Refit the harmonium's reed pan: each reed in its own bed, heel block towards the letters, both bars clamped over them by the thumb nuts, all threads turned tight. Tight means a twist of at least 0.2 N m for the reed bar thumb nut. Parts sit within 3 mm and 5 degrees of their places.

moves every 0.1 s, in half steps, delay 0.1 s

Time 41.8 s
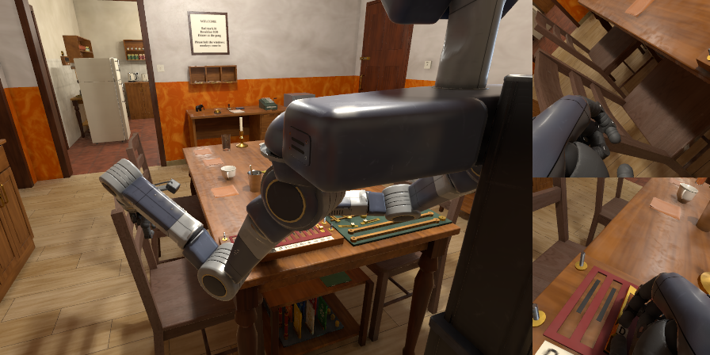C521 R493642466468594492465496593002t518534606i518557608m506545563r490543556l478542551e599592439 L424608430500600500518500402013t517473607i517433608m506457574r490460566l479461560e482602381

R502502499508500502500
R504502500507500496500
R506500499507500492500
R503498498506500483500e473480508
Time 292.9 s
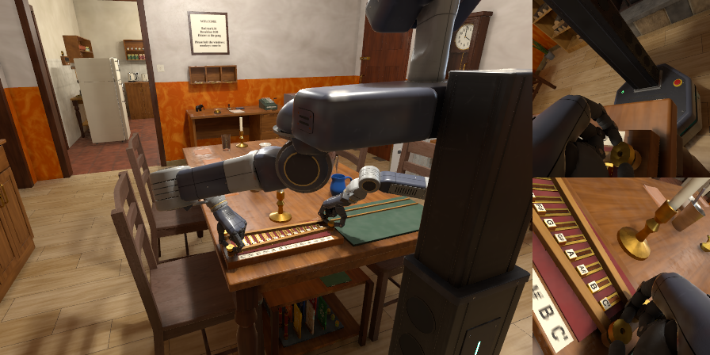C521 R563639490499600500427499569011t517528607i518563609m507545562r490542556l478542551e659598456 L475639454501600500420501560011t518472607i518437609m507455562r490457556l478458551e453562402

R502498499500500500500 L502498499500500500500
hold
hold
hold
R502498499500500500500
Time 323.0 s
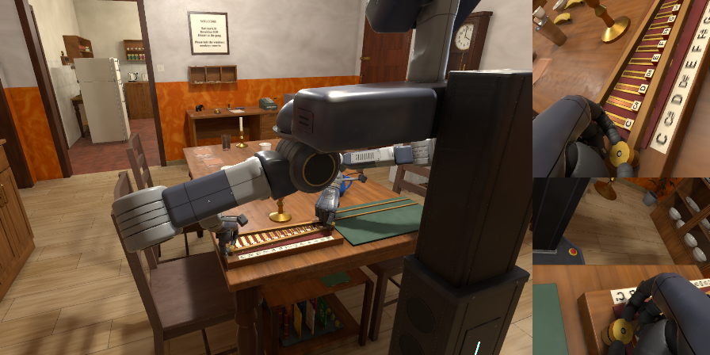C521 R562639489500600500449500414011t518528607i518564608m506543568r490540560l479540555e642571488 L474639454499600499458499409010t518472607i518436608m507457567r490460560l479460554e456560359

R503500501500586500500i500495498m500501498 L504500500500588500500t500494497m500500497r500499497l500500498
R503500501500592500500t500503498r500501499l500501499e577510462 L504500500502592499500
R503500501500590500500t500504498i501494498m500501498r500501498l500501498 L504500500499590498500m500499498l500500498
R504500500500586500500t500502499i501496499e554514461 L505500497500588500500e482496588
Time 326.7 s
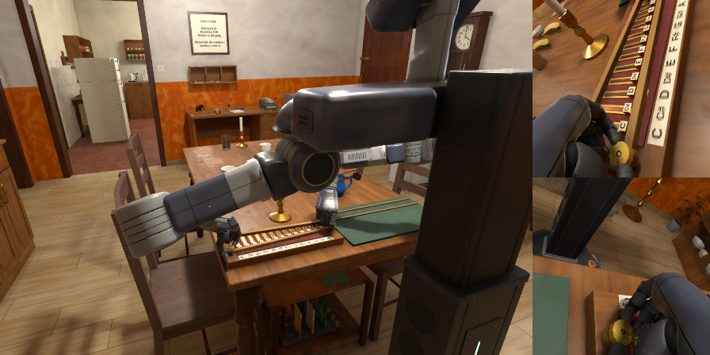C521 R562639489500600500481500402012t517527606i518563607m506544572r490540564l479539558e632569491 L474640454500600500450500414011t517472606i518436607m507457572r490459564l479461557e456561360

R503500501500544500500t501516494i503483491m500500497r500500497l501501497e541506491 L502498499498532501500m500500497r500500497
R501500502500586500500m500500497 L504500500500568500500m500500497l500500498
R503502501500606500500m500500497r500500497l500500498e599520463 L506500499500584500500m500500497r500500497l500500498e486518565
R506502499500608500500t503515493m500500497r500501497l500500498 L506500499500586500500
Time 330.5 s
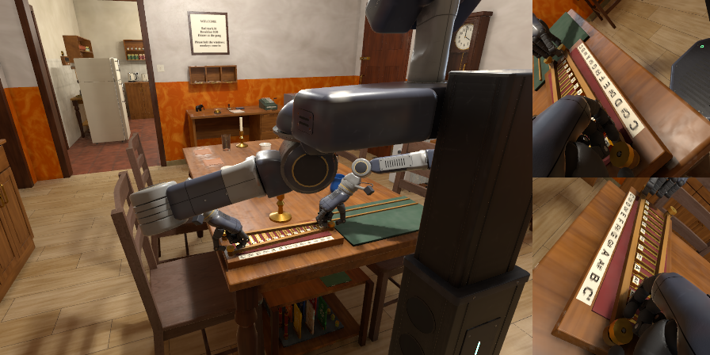C521 R562640490501600500408501462020t517523606i517571608m507544574r490540566l479539560e655572482 L475639454500600499404500470019t517477606i517429608m506456574r490459566l479461559e453564376

R500500496498396501500 L499500498500414500500e514492426
R502498495500392500500 L499500498502412499500
R501498497501402502500t500505500i500495500e404480533 L499498498502420499500t500495500i500505500e508472452
R501498497500442500500 L501496497502454499500
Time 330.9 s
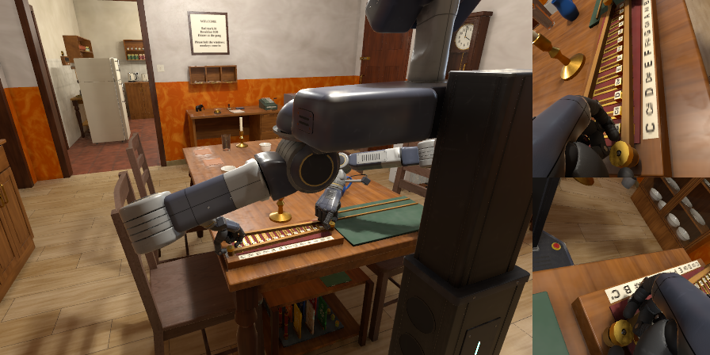C521 R562639489500600500462500408020t517523606i517571608m507544574r490540566l479539560e635570490 L474640454500600499442499419019t517477606i517429608m506456574r490459566l479461559e455560361

Ri501495500 L503496498500486500500i501505500
R503500498500498500500t500498500i501495500 Li501505500
R502500499i501495500 Lt500503500i501505500
R502500499i500495500 Li500503500
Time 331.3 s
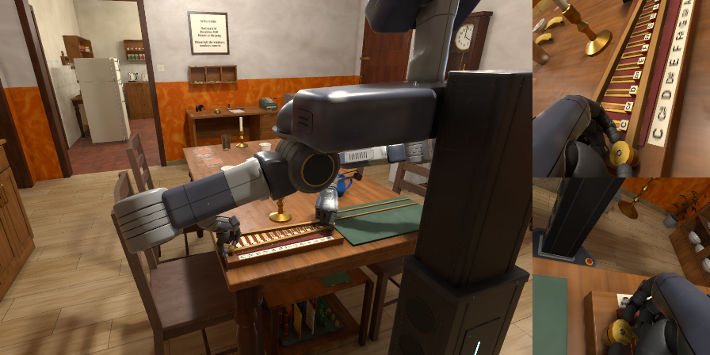C521 R562639489500600500477500403014t517525606i518564608m507544574r490540566l479539560e633569491 L474639454500600499453499412012t517473607i518435608m506456574r490459566l479461559e455559361

Rt499500500i500499500 L502500499t501495498i501505497m500500499r500500499l500500499
Rt500508498i501494497m500500498r500500499l500500498 Lt501487496i502511494m501500497r500500497l501500497
Rt501514495i502488493m500500497r500500497l500500497 Lt502483493i503515491
Rt502517494i503485491m500500497 Lm500500497r500500497
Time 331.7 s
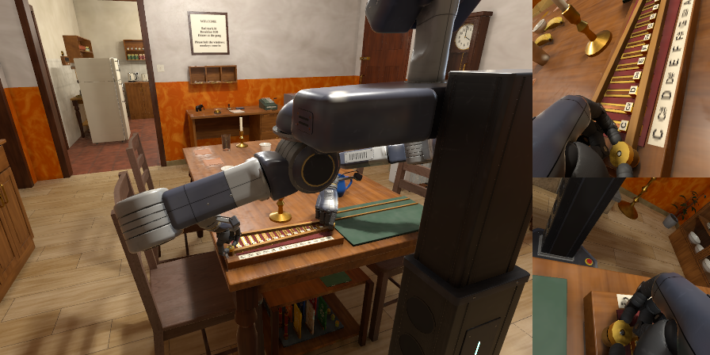C521 R562639489500600500477500403011t517527606i518562608m507544572r490540565l479539558e633569491 L474640454500600499453500412011t517472606i518436608m507456571r490459564l479461557e455559361

R502500499500504500500t502515494m500500497r500500497l501500497 L502498499501506502500t502483493i503517491m500500497r500500497l501500498
R502500499500518500500t502517493i504482490m500500497r500500497 L503498498501528502500m500500497l501500498
R502500499500530500500m500500497l501501498 L506500499500550500500m500500497r500500497l500500498
R502500499500536500500m500500497r500500497l500500498 L508500498499562498500m500500497r500500497l500500498
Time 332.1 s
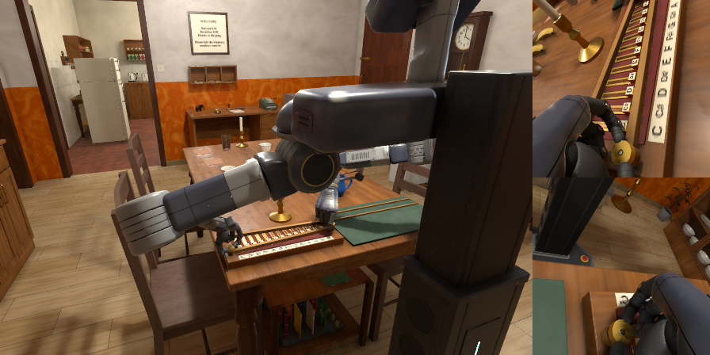C521 R562639489500600500466500406011t515528607i518563608m507544569r490540561l479540555e636570490 L474639454499600500436500423010t518471607i523437608m506456568r490460561l479461555e455562363

R500502500500538500500e535506489 L507500496499564498500e490512551
R500502500501538502500m500500497r500500497l500500498 L507500496500564500500m500500497r500499497l500499498e486502558
R502502499501538502500 L507500496500564500500e488502561
R502502499500540500500i504482490m500500497r499501498l500501498 L507500496500562500500e491500562
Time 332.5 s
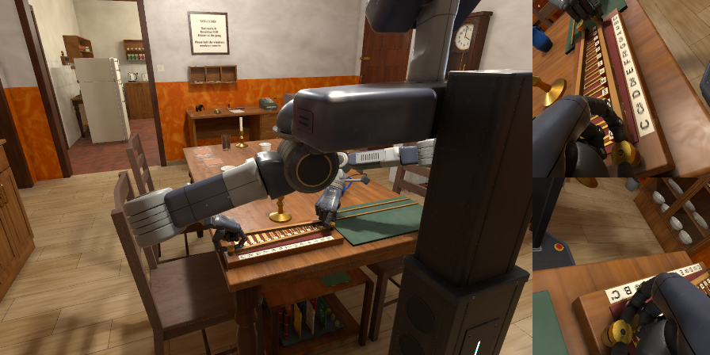C521 R562639489500600500444500417010t514528607i518563608m507544566r491540559l479540553e642571488 L474639454500600500410500456010t518471607i523437608m506456565r491459558l479460553e453564372

R500502500500540500500 L506500494500562500500i498517490m500499498r499499499l500499499e492496564
R502502499500538500500 L506500494498564501500e494494567
R503502498500534500500t505511495i503487493m500501499 L506500494498558501500t501488495i498514492e497494561
R503502496500522500500t502503499i501496499m500500501 L503500494500536500500t500496498i499504498m500501501r501500500
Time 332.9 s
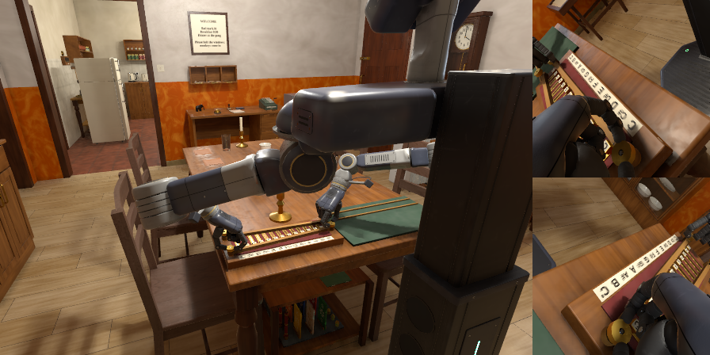C521 R562639490500600500421500439010t512528607i518563608m507544563r490541557l479541552e651572484 L475639454500600500400500505011t520471607i522436609m506455563r490458557l478459552e451563388

Rt501499500i500501500m500500501 L503502494500514500500t499501500i501499500l500501501
Rt501497500i499503500 Lt498503500i501498500
Rt501495501i499504500 Lt498504501i501497500
Rt501495500i499505500r500500501l500500501 Lt499505500i501495500m500500501r500501501
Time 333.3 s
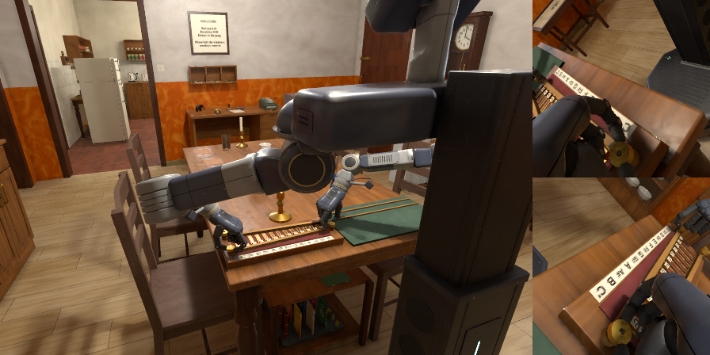C521 R562640490501600500419500442014t513526607i518565609m507544564r490541557l479541552e652572484 L475640454500600500401500511014t518474607i522434609m506456564r491458557l478460552e451563389

Rt502494501i499506500m500499505r500500503l501498502 L502498499t499505501i498495500m500500505r499501504l501501502
Rt503498499m500500506r500499503l500499505 Lt499502499i497496499m500500506l501501505
Rt503501499i500502499m500499507 Lt499500499i495498499m500501507
Rm500500505r500500505l500500503 Lm500500505r500500505
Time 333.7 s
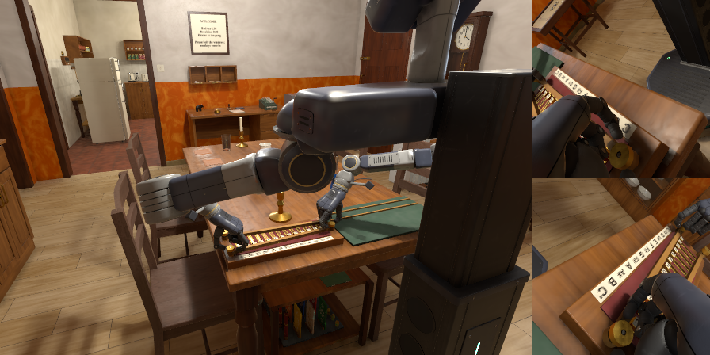C521 R562640489500600500419500442021t515521607i517571609m507543569r490540560l479539555e652572484 L475640454500600500401500511020t517478607i520429608m506456569r490459560l479461556e451563389

Rm500500504l501499502 L500498500500496500500m500500504l500500503
R502498499501500502500r500500504l501499502 L499498498500490500500i499500500r500500504l500500502
Rr500500502 L501500497500488500500
Rr500500502l500500501 L502500499500488500500l500500501
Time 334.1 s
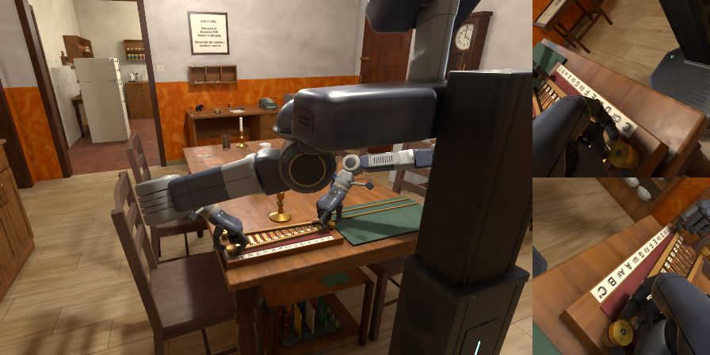C521 R562639490500600500419500442019t516523606i517571608m507543574r490540565l479538558e652572484 L475640454500600500400500505019t517477606i517429608m506457574r490459565l479461559e452563388

Rl500501501 L502498499500488500500
Rt501505500i500495500 L502498499500490500500t501495500i500505500
L502498499501494502500
Ri501495500 Li500505500
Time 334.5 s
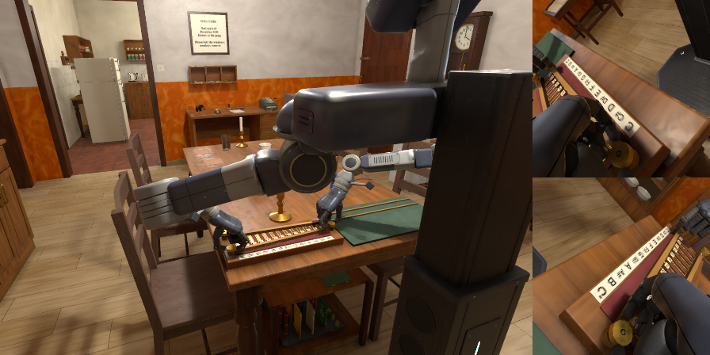C521 R562639490500600500419500442014t517526607i517567608m507543574r490540566l479539559e652572484 L475639454500600500400500498014t517474606i517432608m506457574r490459566l478461560e452563385

Rt500498500i501495500 L501498497500500500500t500498500i501505500
Ri501495500 Lt499503500i500505500
Ri500495500 Li500502500
R503500498t500504498i500497498r500500499 L502500499t500495498i501505497m500500499r500500499l501500499
